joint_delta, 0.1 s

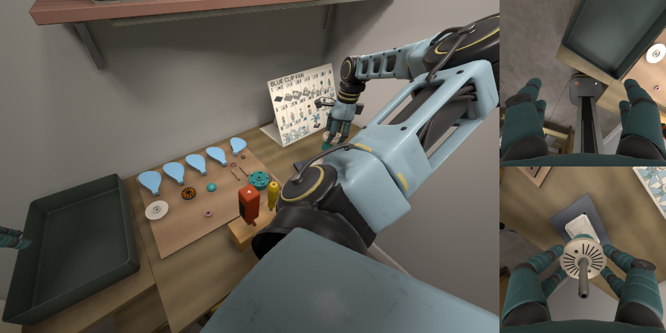R joints 43 134 -84 83 126 -68 18, 94 -708 992, -1 -1 -100, 26 -96 0, 52, tips 19 -33 130, 19 35 131, -19 34 131, -19 -33 131. L joints 106 18 -92 76 -76 96 -31, 509 47 1079, 0 0 -100, 0 -100 0, 112, tips 19 66 131, 19 -66 131, -19 -66 131, -19 66 131. Torso joints 698. Base. Head -62 45. Camera 90 -74 1401, 33 -62 -71, -88 -47 0

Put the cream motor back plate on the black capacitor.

R500498499500499502500485t499520495i501468491m501468490r501531491 B500500500
